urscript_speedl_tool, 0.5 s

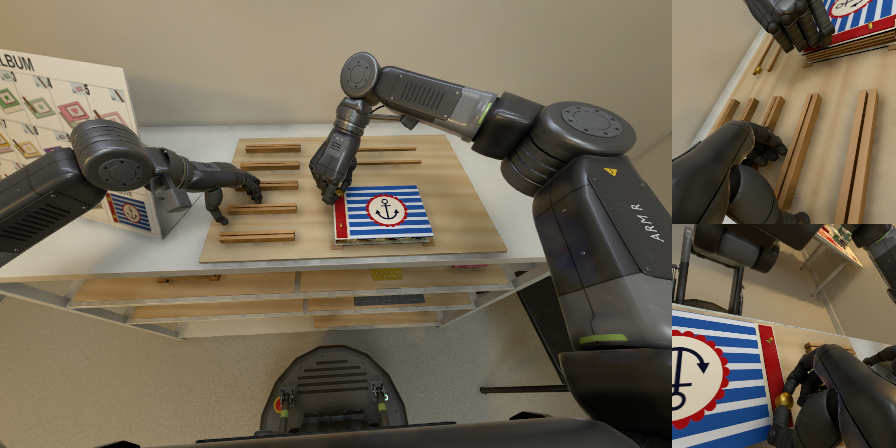R 8 376 336, 1 100 1, -56 1 -83, 4, tips 18 33 106, 18 60 108, 6 44 67, -10 40 60, -21 40 54. L -207 387 309, 0 100 1, -67 1 -74, 68, tips 15 -5 124, 21 -89 125, 5 -89 125, -13 -89 122, -27 -92 108. Base. Head -3 47. Camera 1270, 1 82 57, 100 -1 0

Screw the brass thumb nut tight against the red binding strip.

speedl(in_tool([0.000, -0.005, 0.000, -0.01, 0.01, 1.81]), a=5) # right
rq_move(255) # right
set_thumb([0.000, 0.000, 0.000]) # right
set_index([0.000, 0.000, 0.000]) # right
set_middle([0.000, 0.002, -0.006]) # right
set_ring([-0.002, 0.003, -0.004]) # right
set_little([-0.001, 0.004, -0.007]) # right
speedl(in_tool([0.000, 0.000, 0.000, 0.00, 0.00, 0.00]), a=5) # left
rq_move(72) # left
set_thumb([0.000, 0.000, 0.000]) # left
set_index([0.000, 0.000, 0.000]) # left
set_middle([0.000, 0.000, 0.000]) # left
set_ring([0.000, 0.000, 0.000]) # left
set_little([0.000, 0.000, 0.000]) # left
set_base([0.000, 0.000, 0.000])
set_head([0.00, 0.00])
